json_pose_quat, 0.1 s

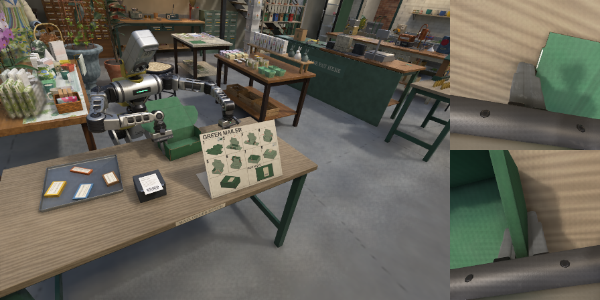R 465 -83 23, 33 -5 -94, -15 -99 0, 9. L 537 337 12, 0 2 -100, -15 -99 -2, 0. Base. Camera 1441 -654 806, -56 61 -56, 70 71 7
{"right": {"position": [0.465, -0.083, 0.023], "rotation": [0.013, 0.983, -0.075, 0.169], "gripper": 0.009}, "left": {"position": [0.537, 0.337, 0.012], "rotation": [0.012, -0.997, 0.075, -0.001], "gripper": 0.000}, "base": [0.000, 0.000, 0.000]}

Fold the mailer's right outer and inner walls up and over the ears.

{"right": {"position": [0.468, -0.085, 0.012], "rotation": [0.016, 0.979, -0.077, 0.190], "gripper": 0.004}, "left": {"position": [0.537, 0.328, 0.011], "rotation": [0.011, -0.997, 0.075, 0.001]}}
